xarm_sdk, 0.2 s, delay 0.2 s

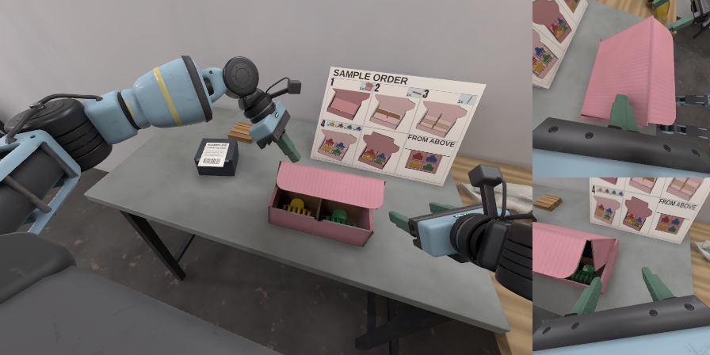R 503 -173 988, 73 21 -65, 43 -88 20, 70. L 572 89 1007, -3 -64 -77, -100 -1 4, 0. Base. Head 19 46. Camera 178 26 1339, 66 23 -72, 32 -95 0
right.set_servo_cartesian([503.2, -173.4, 987.9, 163.1, -47.0, 38.6])
right.set_gripper_position(543)
left.set_servo_cartesian([571.8, 89.1, 1006.6, 176.8, -39.4, -87.4])
left.set_gripper_position(0)
base.move(0.0, 0.0, 0.0)
head.move(18.8, 45.9)

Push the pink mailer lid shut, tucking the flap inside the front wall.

right.set_servo_cartesian([510.6, -150.0, 1024.6, 166.2, -25.0, 61.2])
right.set_gripper_position(622)
left.set_servo_cartesian([565.3, 89.5, 998.6, 176.8, -39.2, -87.3])
left.set_gripper_position(2)
base.move(0.1, 0.1, 0.0)
